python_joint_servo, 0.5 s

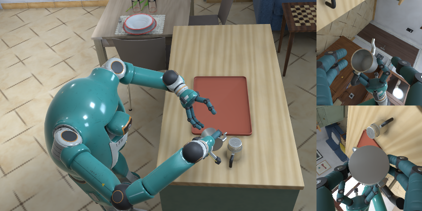R joints 80 45 -33 78 -78 77 -11, 578 -45 275, 15 76 -63, -49 -50 -71, 61, tips 0 -40 145, 12 38 146, -12 38 146. L joints 58 36 -18 127 -142 84 55, 526 61 289, 78 -48 -40, 52 14 84, 83, tips 0 51 145, 12 -49 147, -12 -50 147. Torso joints 477. Base. Camera 750 -956 1415, -28 65 -70, 95 31 -9
right.servo_j([1.392, 0.781, -0.578, 1.360, -1.369, 1.340, -0.188])
right.gripper.move(0.061)
right.move_thumb(0.000, -0.040, 0.145)
right.move_index(0.012, 0.038, 0.146)
right.move_middle(-0.012, 0.038, 0.146)
left.servo_j([1.015, 0.626, -0.310, 2.225, -2.477, 1.466, 0.960])
left.gripper.move(0.083)
left.move_thumb(0.000, 0.051, 0.145)
left.move_index(0.012, -0.049, 0.147)
left.move_middle(-0.012, -0.050, 0.147)
torso.move(0.477)
base.move(0.000, 0.000, 0.000)

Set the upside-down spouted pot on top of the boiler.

right.servo_j([1.391, 0.770, -0.631, 1.440, -1.483, 1.312, -0.451])
right.gripper.move(0.046)
right.move_thumb(0.000, -0.019, 0.141)
right.move_index(0.012, 0.020, 0.143)
right.move_middle(-0.012, 0.018, 0.143)
left.servo_j([0.825, 0.917, -0.156, 2.254, -2.189, 1.302, 0.523])
left.move_index(0.012, -0.049, 0.146)
